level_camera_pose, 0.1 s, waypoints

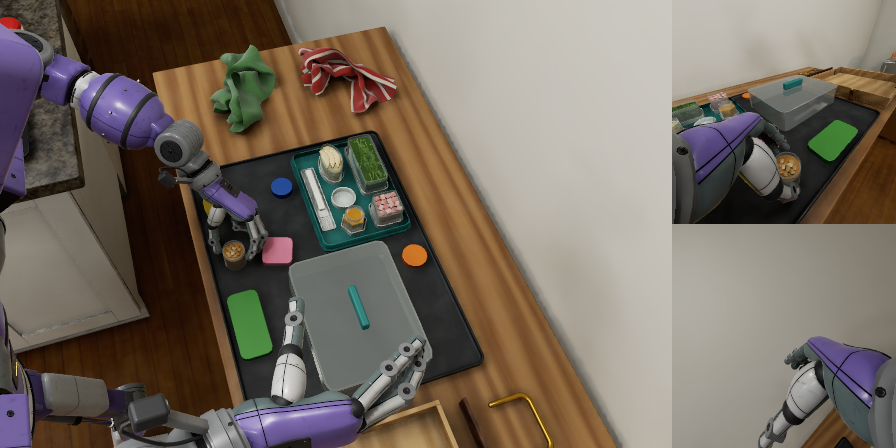R 36 519 209, 37 13 92, 93 -7 -37, 96, tips 15 -12 123, 21 106 124, 4 106 125, -13 107 122. L -157 992 555, -6 86 -51, -99 0 11, 47, tips 15 -16 125, 24 -78 125, 6 -78 125, -10 -41 66. Base. Camera 1897, 3 85 53, 100 -4 0
R509630302537513592593493463096t500500500i500500500m500500500r500500500 L461748389494586449401500511047t500500500i500500500m500500500r500500500 B500500500

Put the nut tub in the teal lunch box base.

R509630302537513592593493464096 L461748389493586449401499511041t500496500i500503500m500503500
